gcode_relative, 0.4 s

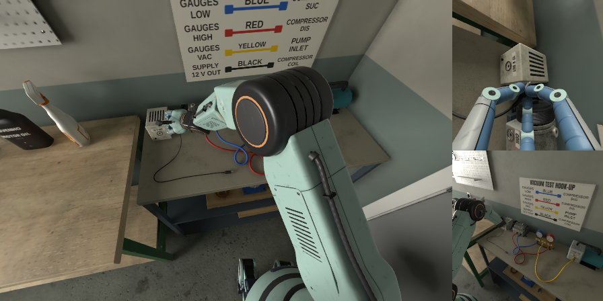R 559 482 134, 49 67 -55, 86 -28 43, 6, tips 0 -14 146, 4 2 143, -13 7 146. Base. Camera 45 214 667, 58 3 -82, 6 -100 0

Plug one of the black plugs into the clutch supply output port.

G91 G1 X1.9 Y3.1 Z-2.0 A0.5 B0.1 C1.0 S0.0
M100 (index) 0.0 -1.7 -1.3
M100 (middle) -1.0 1.0 1.0
